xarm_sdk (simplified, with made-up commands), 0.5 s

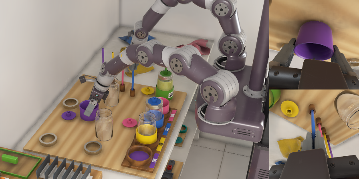R 501 -251 172, 21 -17 -96, 64 77 0, 9. L 634 -24 61, 42 8 -91, -20 98 -1, 85. Base. Camera -24 1515 1211, 24 -81 -53, -96 -29 2
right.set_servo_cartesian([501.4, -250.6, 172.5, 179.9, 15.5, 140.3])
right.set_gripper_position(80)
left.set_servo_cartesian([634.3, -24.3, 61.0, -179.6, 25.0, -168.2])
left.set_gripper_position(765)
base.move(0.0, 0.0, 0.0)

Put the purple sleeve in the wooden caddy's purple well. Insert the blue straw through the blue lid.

right.set_servo_cartesian([501.5, -250.8, 214.6, 180.0, 15.6, 140.3])
right.set_gripper_position(56)
left.set_servo_cartesian([629.0, -21.4, 131.1, -171.0, 21.7, -149.0])
left.set_gripper_position(694)
base.move(-0.1, -0.2, 0.0)
